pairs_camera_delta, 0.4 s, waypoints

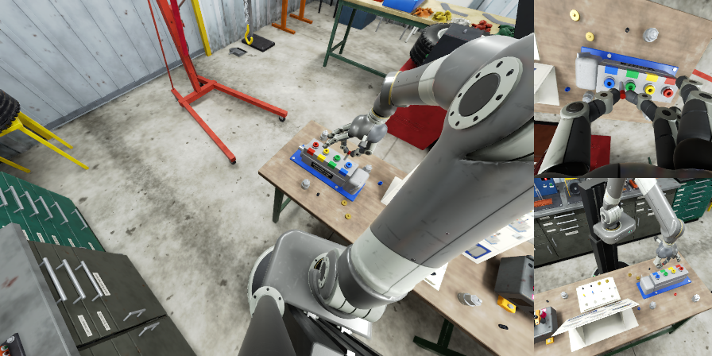R 339 -111 725, -6 46 89, -84 -50 20, 6, tips 0 -16 175, 30 95 176, 0 13 177, -30 99 175. Base. Camera 820, 0 -49 -87

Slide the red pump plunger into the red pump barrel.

position x=-90 y=-87 z=+62 rotation rx=+0.3 ry=-0.2 rz=+0.0 grip=-6 thumb thumb_x=+0 thumb_y=+7 thumb_z=-3 index index_x=+0 index_y=+1 index_z=+0 middle middle_x=+0 middle_y=-13 middle_z=-6 ring ring_x=+0 ring_y=+0 ring_z=+0 | base forward=+0 left=+0 turn_left=+0.0
